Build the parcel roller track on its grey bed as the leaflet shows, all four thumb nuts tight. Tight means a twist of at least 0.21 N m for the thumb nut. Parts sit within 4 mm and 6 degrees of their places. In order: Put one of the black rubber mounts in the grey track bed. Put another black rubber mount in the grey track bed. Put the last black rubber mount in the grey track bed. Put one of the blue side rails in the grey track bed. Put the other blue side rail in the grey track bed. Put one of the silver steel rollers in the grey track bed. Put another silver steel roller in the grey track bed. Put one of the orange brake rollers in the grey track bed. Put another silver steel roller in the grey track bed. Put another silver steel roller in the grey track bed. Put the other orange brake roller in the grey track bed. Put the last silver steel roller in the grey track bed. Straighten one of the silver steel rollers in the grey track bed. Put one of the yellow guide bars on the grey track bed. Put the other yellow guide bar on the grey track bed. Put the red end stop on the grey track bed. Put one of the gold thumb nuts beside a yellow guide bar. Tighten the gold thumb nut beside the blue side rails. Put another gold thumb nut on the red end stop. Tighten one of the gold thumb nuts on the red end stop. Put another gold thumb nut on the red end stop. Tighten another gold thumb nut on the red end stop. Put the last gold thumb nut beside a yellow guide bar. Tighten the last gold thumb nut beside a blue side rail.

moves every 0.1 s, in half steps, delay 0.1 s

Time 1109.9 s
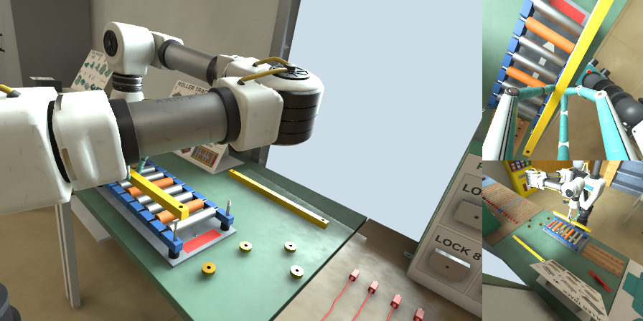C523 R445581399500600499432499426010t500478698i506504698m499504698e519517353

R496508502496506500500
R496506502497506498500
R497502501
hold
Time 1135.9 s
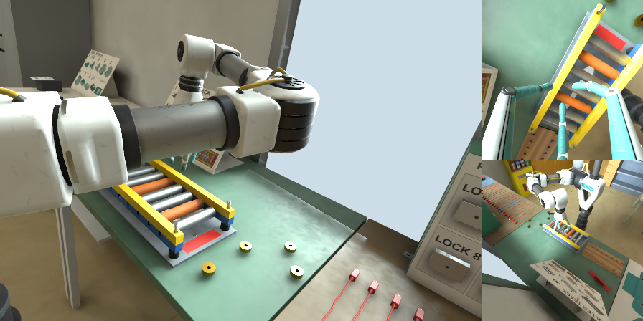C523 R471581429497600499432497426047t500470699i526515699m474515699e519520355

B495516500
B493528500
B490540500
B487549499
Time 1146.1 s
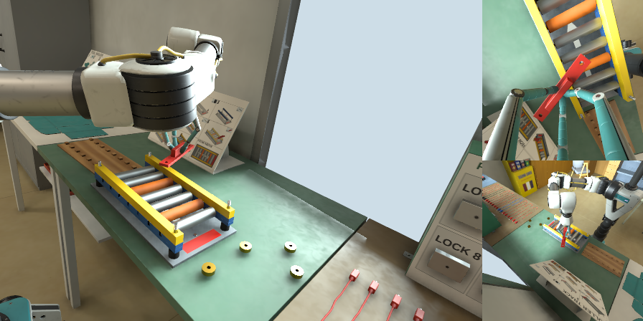C523 R467577438500600500401500514007t500484699i502505699m493505697e474520348

R563490391500528500500e496506390
R563490391500528500500e491506392
R562492390498528499500e486506396
R561494387498528499500e481508400
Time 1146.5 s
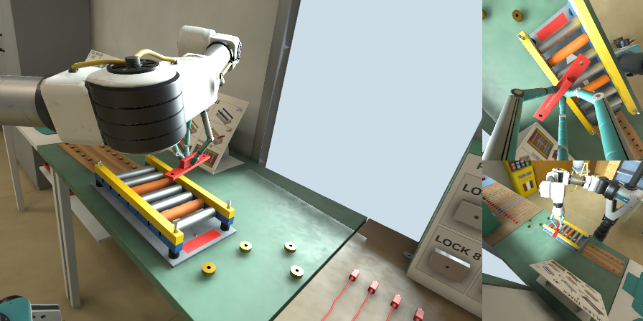C523 R478575418500600501405500531007t500484699i502505699m493505697e472521329

R558500388498528499500i487475489m511491495
R556502387500526500500
R548508393500524500500
R540512403498522499500
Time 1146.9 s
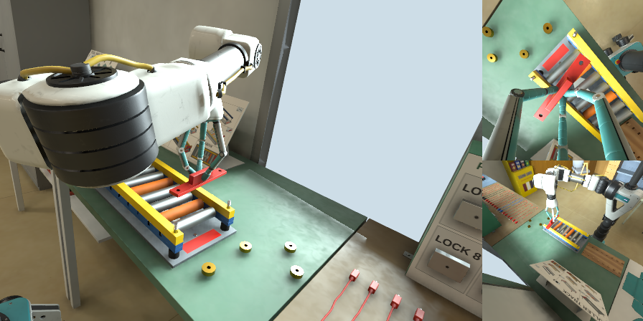C523 R489576398500600501411500547007t500484699i502505699m493504697e467523311

R522516425498516499500
R508518449498510499500
R498512473i486475489m510491496
hold
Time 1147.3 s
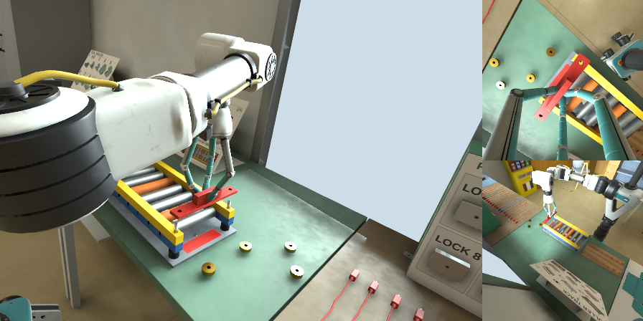C523 R493579385500600500416500555007t500484699i502505699m493504697e463526302

R497498498
hold
R497498501500502500500
hold
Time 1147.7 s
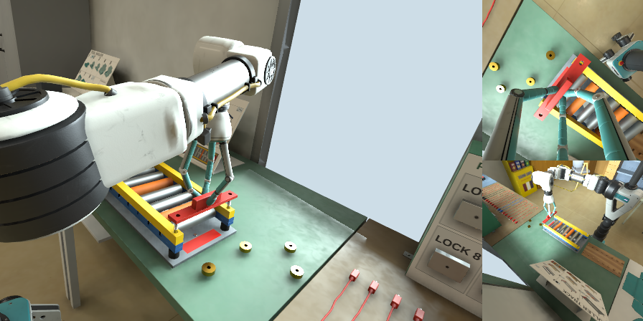C523 R493580384501600500417501555007t500484699i502505699m493504698e463526302

hold
hold
Rt500523491m509490495
hold
R496496502
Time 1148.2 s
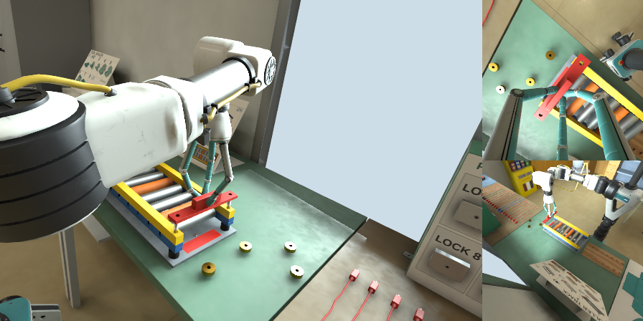C523 R493580384500600500417500556007t500483699i502505699m493504698e463526302

hold
hold
hold
R495500504501502498500
R494504506
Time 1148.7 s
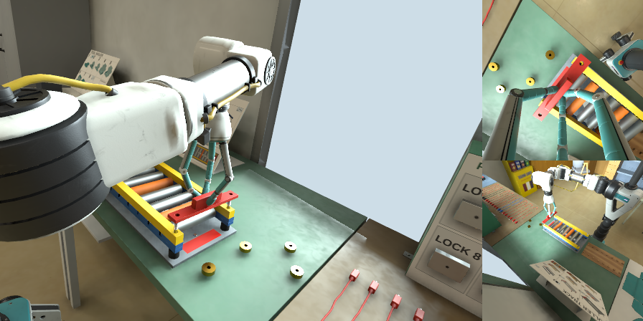C523 R493580384501600500417500556007t500483699i502504699m493504698e463526302

R494510506501502498500
R495512504
R497512501
R497510501
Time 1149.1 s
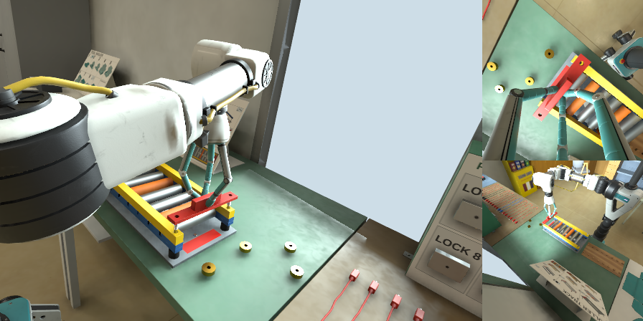C523 R492582385501600501417501556007t500483699i502504699m493504698e463526302

R497510501
R497508501
hold
hold
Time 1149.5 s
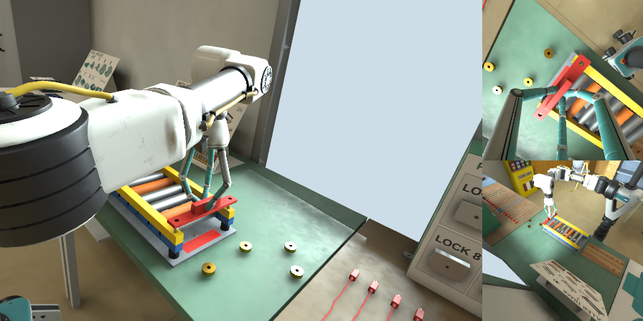C523 R492584385501600501417501556007t500483699i502504699m493504698e463527302

R496498500
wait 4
R497498501
R499502502i487477489m508490496
R499506502
